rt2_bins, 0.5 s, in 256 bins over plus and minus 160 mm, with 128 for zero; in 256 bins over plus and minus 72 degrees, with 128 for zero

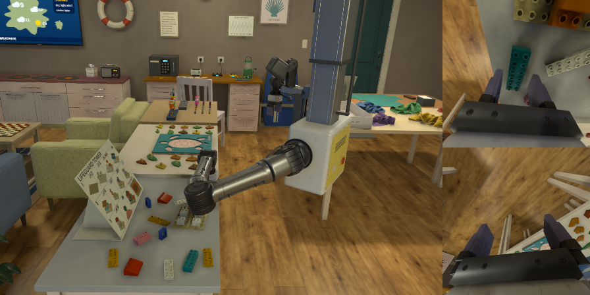R 420 -420 292, 0 0 -100, 0 100 0, 94. L 416 248 47, 0 0 -100, 91 41 0, 48. Base. Camera -439 1446 832, 51 -78 -36, -83 -56 2

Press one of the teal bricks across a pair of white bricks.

0 128 128 128 128 128 128 0 128 129 106 128 128 128 151 128 128 128
